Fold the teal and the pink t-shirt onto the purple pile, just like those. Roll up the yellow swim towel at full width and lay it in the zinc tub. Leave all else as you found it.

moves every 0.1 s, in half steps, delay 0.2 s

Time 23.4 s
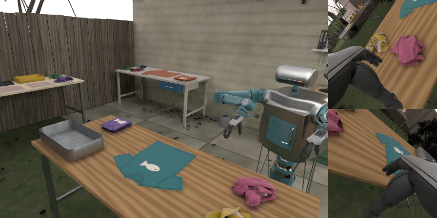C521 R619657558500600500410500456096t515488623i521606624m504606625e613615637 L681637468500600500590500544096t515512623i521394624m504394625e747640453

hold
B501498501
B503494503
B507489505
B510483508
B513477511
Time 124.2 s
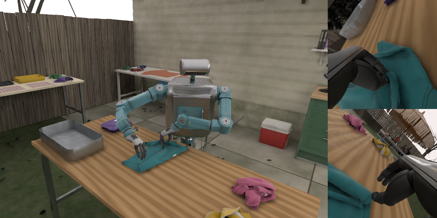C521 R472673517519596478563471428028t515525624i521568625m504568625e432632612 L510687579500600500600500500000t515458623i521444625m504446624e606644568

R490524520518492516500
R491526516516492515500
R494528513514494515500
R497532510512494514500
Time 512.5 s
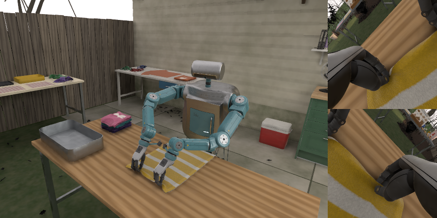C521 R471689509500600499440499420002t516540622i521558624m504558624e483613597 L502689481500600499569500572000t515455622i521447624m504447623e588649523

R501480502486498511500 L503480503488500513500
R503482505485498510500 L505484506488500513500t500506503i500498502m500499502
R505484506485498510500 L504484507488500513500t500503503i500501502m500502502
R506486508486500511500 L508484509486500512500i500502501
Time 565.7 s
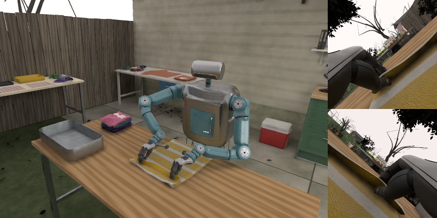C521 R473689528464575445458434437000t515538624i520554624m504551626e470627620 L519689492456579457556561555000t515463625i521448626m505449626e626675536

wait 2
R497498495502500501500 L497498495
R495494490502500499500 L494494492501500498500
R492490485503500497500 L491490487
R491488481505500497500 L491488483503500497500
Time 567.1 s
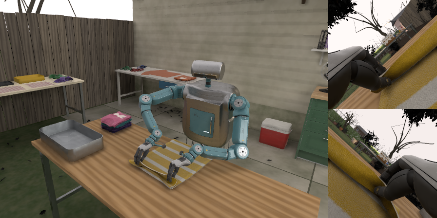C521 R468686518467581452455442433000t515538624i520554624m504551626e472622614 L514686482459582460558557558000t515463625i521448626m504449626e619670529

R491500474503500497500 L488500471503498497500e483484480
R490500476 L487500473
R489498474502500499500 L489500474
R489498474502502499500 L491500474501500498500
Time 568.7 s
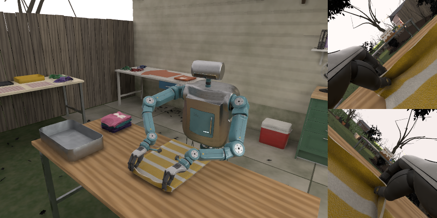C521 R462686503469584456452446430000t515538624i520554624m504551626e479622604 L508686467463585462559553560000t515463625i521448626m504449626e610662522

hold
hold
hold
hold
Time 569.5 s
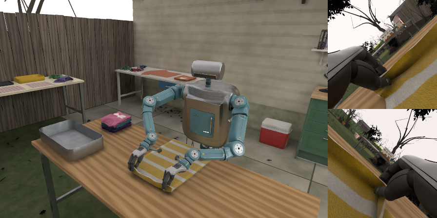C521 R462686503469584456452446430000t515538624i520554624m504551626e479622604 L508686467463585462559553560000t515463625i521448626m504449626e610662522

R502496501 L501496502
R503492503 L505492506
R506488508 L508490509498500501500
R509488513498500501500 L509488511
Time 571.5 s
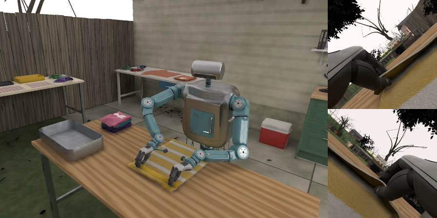C521 R470688513462575446457434438000t515539624i520554624m504551626e475627611 L516688477454576453553565554000t515463625i521447626m504449626e622673532

hold
R500500500503500497500 L500500500502500499500
R499500502508500494500 L501500498506500495500
R499498502513498491500t501509497i500495499m500497498e494476498 L501498498512502489500t501486495i499509496m500503498e501478469
R498498501516498488500t500502499i501500500m500503499 L502498499515502486500t501492498i500503498m500499499
R498498501519498487500t500498501i501503501m500506500 L502498499515502484500t500501499i500495499m500493499
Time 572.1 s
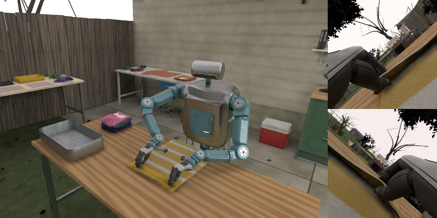C521 R471688514465578449456438435000t515538624i520554624m504551626e474625611 L516688476456578456555563556000t515463625i521447626m504449626e622671529

R499500502520500487500t500497501i500504501m500506500 L502500501518502482500t500499499i500498499m500497499
R499498502520500487500t499494501i500506501m500507500 L502498501517502484500t500505500i499494499m500493500
R501498502518498489500t500497500i500503500m500503500 L502500501515502486500t500503500i499496500m500497501
R501498502515498490500t500495500i500504500m500505500e500472494 L502498501512500487500t500506500i500494500m500494500
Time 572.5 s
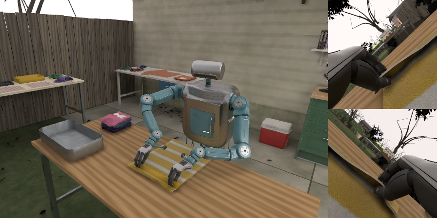C521 R471688514473587460451452427006t515536624i521558625m504557626e474619610 L517688477465588466562548561004t515462624i521444625m504444625e620665523

R501500504513500491500t500498500i500501500m500502500 L502498501512500489500t500503500i500498500m500498500
R503498503511500493500t500494500i500505500m500506500 L501500502509500490500t500506500i500495500m500494500
R505498504511500493500t500498500i500502500m500502500 L503498505509500490500t500502500i500498500m500498500
R505498506508500494500t500493500i500507500m500506500 L502498507509500492500t500506500i500494500m500494500
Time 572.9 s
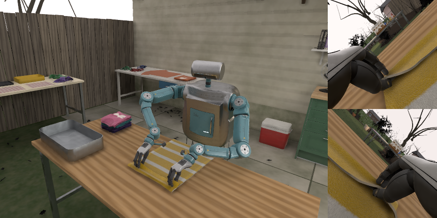C521 R471688516479593469449463423015t515532624i521562626m504562625e474614609 L518688477473593474566537565014t515468624i521439625m504439625e618663520

R503500505508500494500t500498500i500502500m500501500 L503498503506500493500t500502500i500498500m500498500
R503500505508500494500t500493500i500507500m500506500 L503500503506500493500t500506500i500494500m500494500
R503498505508500494500t500499500i500501500m500501500 L501500502506500493500t500502500i500498500m500498500
R503500505510500495500t500494500i500506500m500507500 L501498502509500492500t500505500i500495500m500495500
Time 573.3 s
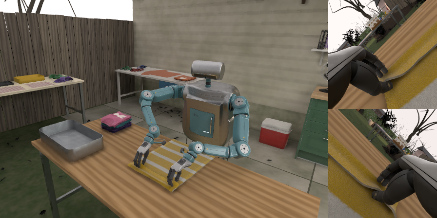C521 R472688517484596475447471420025t515527624i521567626m504567625e474612609 L519688478479595479568530567024t515472624i521434625m504434625e617661519

R501500504510500495500t500499500i500501500m500502500 L499498502509500492500
R498498501512500493500t500495500i500504500m500505500 L500498500509500490500
R495496503513502491500m500502500 L496496499512498489500
R490492505515504490500e502488499 L491492502514496488500
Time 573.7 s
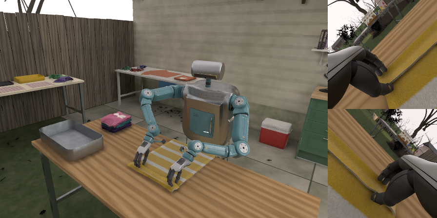C521 R473688518488598482446478419034t515523624i521571626m504572625e474609607 L519688479484598485570522568034t515477624i521429625m504429625e614659517

R483490509518504489500 L486490506515496486500
R480490511516506488500 L484490506515496486500
R483490509514506489500 L484490506512496487500
R487490509511504491500 L488490505509496490500
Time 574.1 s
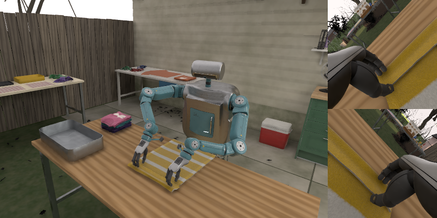C521 R470686520496600495442494419039t515519624i521574626m504574626e475606607 L517686480496600496569506572035t515478624i521428625m504428625e606654516

R492492506508502494500 L493492504506496493500
R495496503 L497496503503498497500
hold
R500500500
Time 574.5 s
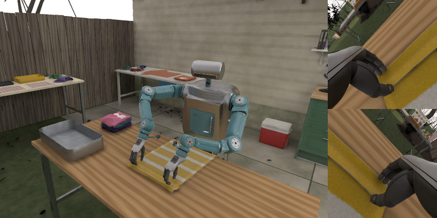C521 R468685522501600501441501420039t515519624i521574626m504574626e475605607 L516685481501600501568499574035t515478624i521428625m504428625e601651516

hold
hold
hold
R497500495502500499500 L495500496502500499500t500501500
R495500490t500501500 L490500493i500499500m500499500
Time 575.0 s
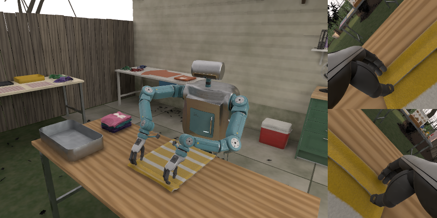C521 R468685522501600501441501420039t515519624i521574626m504574626e475605607 L516685481501600501568499574035t515478624i521428625m504428625e601651516

R491502483502502499500 L484500489502498499500
R487502480503502497500 L483502487503498497500t500501500
R486502477505502497500 L482502484503498497500
R488502478505502497500 L481504486503498497500
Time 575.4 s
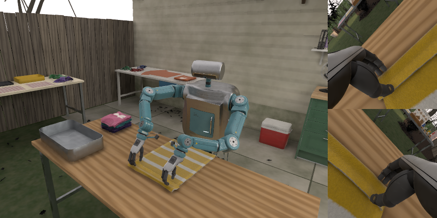C521 R466685519503600503440504420039t515520624i521574626m504574626e477607604 L513685479503600503567496574036t515478624i521427625m504427625e597649517

R491504483 L484504489503498497500
R491506487503500497500 L488504492503500497500
R496510493503500497500 L493508496503500497500
R497512495503500497500 L497512497503500497500
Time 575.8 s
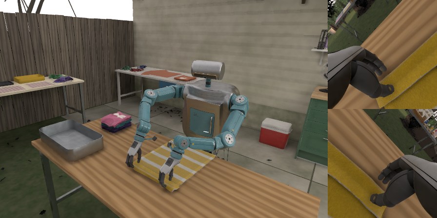C521 R464686515505600506439508421038t515520624i521574626m504574626e480610600 L510686477505600506566492575037t515479624i521427625m504427625e592645517

R499514498502500499500 L499516498
R501518498502500499500 L499518498501500496500
R500516500 L500516500
R498512499 L498510499
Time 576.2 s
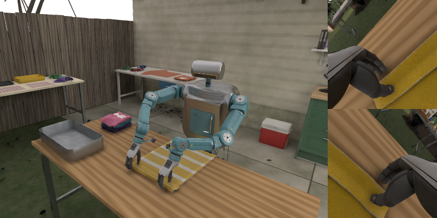C521 R464689514507599508440511421038t515520624i521574626m504574626e482613598 L510689476508599507566489574037t515479624i521427625m504427625e589644518

L500506500
hold
Rt501500500 Lt501500500
hold
hold
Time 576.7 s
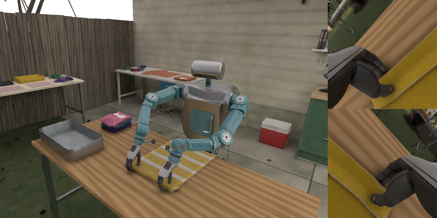C521 R464690514507599509440511421039t515520624i521573626m504574626e483614598 L509690476508599507566489574037t515479624i521427625m504427625e589644519

Rt500501500i500499500m500499500
Rt500503500i500497500m500497500 Lt501498500i500502500m500502500
R501502502t500505499i500497499m500498499 L501502502501500498500t501496500
R503502505502500499500t501510498i500494499m500497499 L503502503t500498500
Rt501514497i499492498m500496499 L503500503t500498500i500501500
R501500502t501513497i499492498m500496499 L503500503t500494499i500504499m500503499
R503500503t501510498i500494499m500496499 L503500503t501490498i500507499m500504499
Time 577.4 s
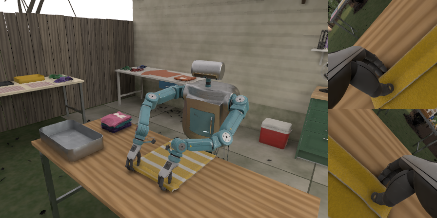C521 R464690515507599510440512421026t515528623i521567624m504570625e482614598 L510690477509599508566488574032t515476624i521429625m504429625e589644519

R503500503t501506499i500495500m500497500 L503500503t500497500i500504500m500504500
R503500503t500504500m500497500 L503500503t500502501i500500501m500501501
Rt500504499i500496499m500497500 Lt500499500i500501500m500501500
R501500502t500505499i500496499m500496499 L501500502t501491498i500505499m500503499
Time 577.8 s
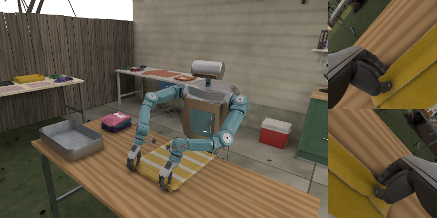C521 R465690516507599510440512421010t516537622i521560624m504565624e482613599 L511690478509599508566488574024t515472624i521433625m504433625e590645519

R503500503i500496499m500496500 L501500504t501487497i500508498m500505499
R503500503498500501500 L503500505499500502500i500507498
R503500503495500503500t500504499i500496499m500497500 L503500503497500503500t500492498i500505499m500503499
R503500505494500505500t500505499 L503500503494500505500i500504499m500503499e517510492
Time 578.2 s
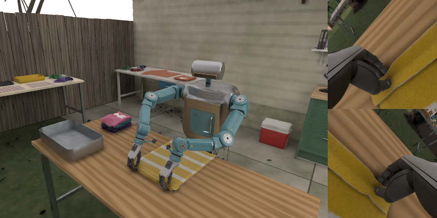C521 R465690516507599509440511421006t517539621i521559623m504562624e481613599 L511690478509599507566489574008t516462622i521440624m504437624e591646519

R501500504494500505500i500496499m500497499 L503500503494500505500t500496499
R501500502494500505500t500505499i500495499 L503500503494500507500t500495499i500504499m500503500
R501500502492500506500 L501500502494500507500
R503500503492500506500t500505499i500494499m500498500 L503500503494500507500m501503500
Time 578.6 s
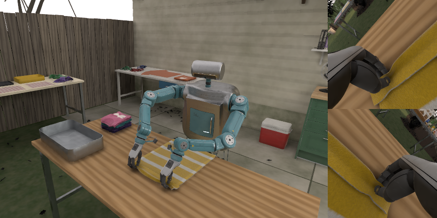C521 R465690517504600505439506421004t517540622i521559624m504560624e479611601 L512690479505600503566494575005t516460622i521441624m504438624e595648517

R503500503492500506500t500506498m500497499 L503500503493500508500t501494498i499505499m501504499
R501500502492500506500i499493498 L504500501493500508500i499506499
R501500502492500506500t500507498m500497499 L502500501494500507500
Re499490502 L502500501496500505500i500506498
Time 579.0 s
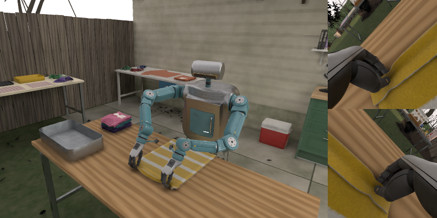C521 R466690517499600499439498421004t517540622i521558625m504559624e477610603 L512690479499600498566502575004t516459622i521441624m505440624e599651518

R501500502497500503500 L502502501497500503500t501493498i500506498m500503499
R502500501i500492497m500497499
hold
Lm500504499
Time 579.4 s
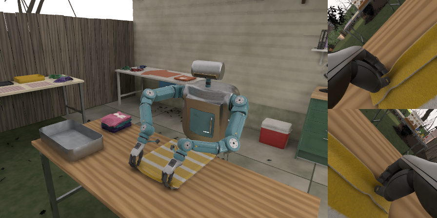C521 R466690517496600496439494421003t517541622i520558625m504559624e477609604 L512690479497600496566505575004t516459622i521442624m505440625e600653518

Li500507498
hold
R500500500498500499500 L500498500499500502500t500492498
R500494500495500503500 L500494500497500503500
R501488502494500507500t500507497 L502488501494500507500m500504498
R501482502491500508500 L503482503489500509500t500491497i499508497m500505498
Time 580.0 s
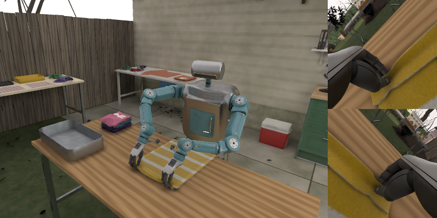C521 R466689517496600495439494421003t517540622i521558625m504559624e477609604 L512689479496600496566506575003t516459623i521442625m505441625e601653518

R503478505486500511500 L505478506486500511500
R505478506484500512500 L505478506486500512500
R506478508481500513500 L506478508485500514500
R507480511481500513500t500507498 L510478509483500516500
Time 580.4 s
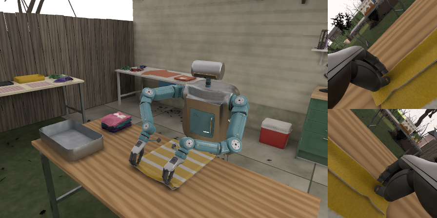C521 R466685518490599487440483422003t517541622i521558625m504559624e474608608 L513685479489599487565517574003t516459623i521442625m504441625e605655518

R511482514481500513500 L511480512483500516500
R512484516483500514500 L512484514483500514500
R514488517483500514500e491508516 L516490517483500514500
R516496517481500513500e495514511 L515496519483500516500
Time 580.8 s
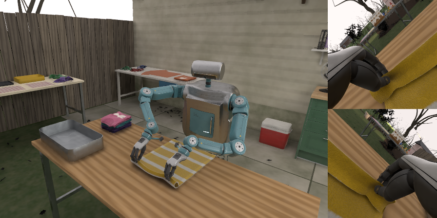C521 R468681520480595474442467425003t517541622i521558625m504559624e471609613 L514681481478595476563532571002t516459623i521442625m504441625e612660519

R515502519483500514500 L516502517483500514500
R513504519486500511500 L514504517486500512500
R511504514487500509500 L511504514489500509500
R510502509490500505500 L507504511492500506500
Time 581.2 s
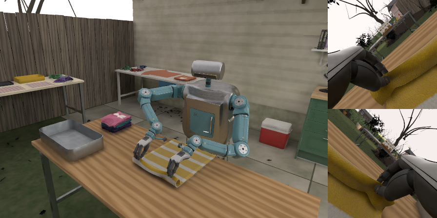C521 R470680523471588463446453430003t517541622i521558625m504559624e470613616 L517680485469588465558547566002t516458622i521441625m504441625e619665522

R505502506494500505500 L504502507494500505500
R501502502
hold
hold
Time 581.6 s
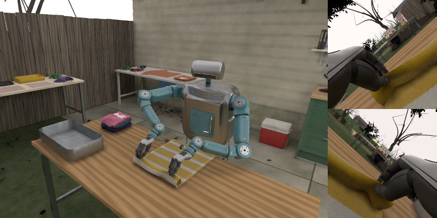C521 R472680525467585458448447433003t517541622i521558625m504559624e470615616 L518680486465585460556553563002t516458622i521441625m504441625e622667524

hold
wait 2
R502502501 L502504501
R503504503498500501500 L503506503498500501500
R506510508495500503500 L506508508495500503500
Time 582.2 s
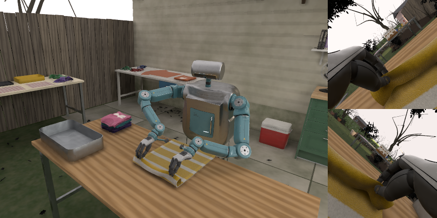C521 R472680525467584458448447433003t517541622i521558625m504559624e470615616 L518680486465585460556553563002t516458622i521441625m504441625e622667524

R507512511494500505500 L507510511494500505500e517508505
R509514513494500507500 L509512511494500507500
R511512514492500506500 L511514512491500508500
R512512514492500506500 L512514514491500508500
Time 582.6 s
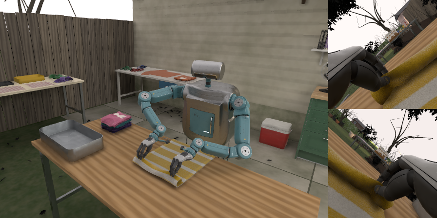C521 R473682527465582455450443435003t517541622i521558625m504559624e470618617 L520682488462582457554557561002t516458622i521441625m504441625e624668526

R512512514491500508500e502516499 L512510514492500506500
R512510514491500508500e506516495 L512510514492500506500
R512510514492500506500 L512510516492500506500
R512510516493500504500 L514510517494500507500
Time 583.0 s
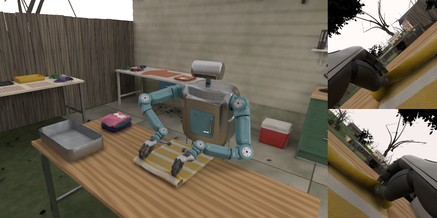C521 R476685529461577450453436439003t517541622i521558625m504559624e470622617 L522684491458577452551564558002t516458622i521441625m504441625e628672530

R512510516493500504500e501526511 L512508516494500507500
R511508514494500505500e500528513 L511508514494500505500
R509506511497500503500e500524513 L509508511497500503500
R508504509497500503500 L507506506
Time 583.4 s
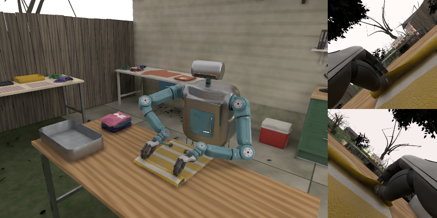C521 R478686533458573446455432442003t517541622i521558625m504559624e470627619 L525686494455573449548568555002t516458622i521441625m504441625e632674533

R505504506 L505504506498500501500
hold
hold
hold
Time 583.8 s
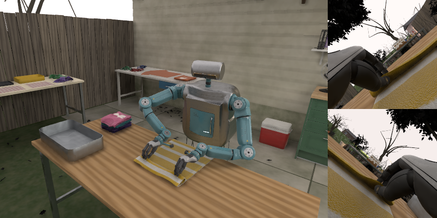C521 R479687534457572445456430443003t517541622i521558625m504559624e471629620 L526687495454572448548570554002t516458622i521441625m504441625e633674535

hold
R499500498 L499498498
R497498495 L497498495
R494498492 L494500492
R491498489 L491500489
R489500488 L489500486
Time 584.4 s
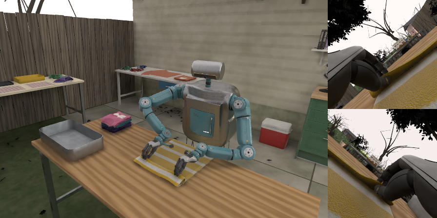C521 R479687533457572445456430443003t517541622i521558625m504559624e471629620 L525687494454572448548570554002t516458622i521441625m504441625e633674534

R489500486 L489498486
R489500486 L489498486
R489500486 L489500486
R488500486 L489500486
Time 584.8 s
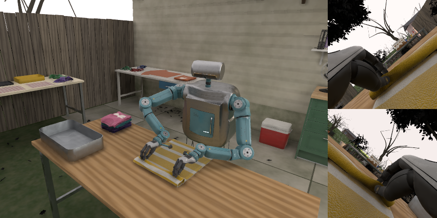C521 R476687530457572445456431443003t517541622i521558625m504559624e471629619 L523687492454572448548570554002t516458622i521441625m504441625e630674533

R489500486501500498500 L489502486502500499500
R491500489e500492492 L489500486
R491500489 L491500489
R492500491502500501500 L494502492
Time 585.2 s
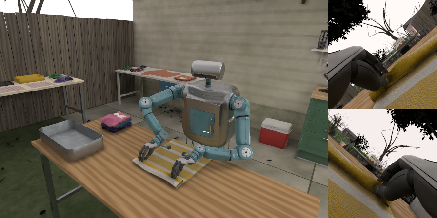C521 R474687527458572445456431443003t517541622i521558625m504559624e471628618 L520687489454573448548569554002t516458622i521441625m504441625e628673532

R495500494 L495500494
hold
R500500500501500498500
R500500500
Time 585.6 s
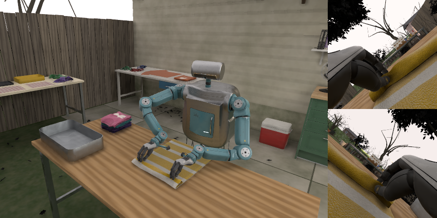C521 R473687526458573446456431442003t517541622i521558625m504559624e471628617 L519687487454573448548569554002t516458622i521441625m504441625e627673532

hold
hold
hold
R503500503 L503500505
R506498508498500501500 L506498508
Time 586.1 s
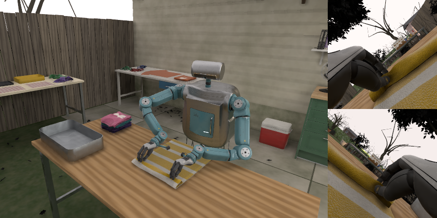C521 R473687526458573446455432442003t517541622i521558625m504559624e471628617 L519687488454573448548569554002t516458622i521441625m504441625e627673532

R511498514 L511498514
R516498517498500501500 L513498519499500502500e516500503
R519500520 L516500524
R520502523499500502500 L520502525
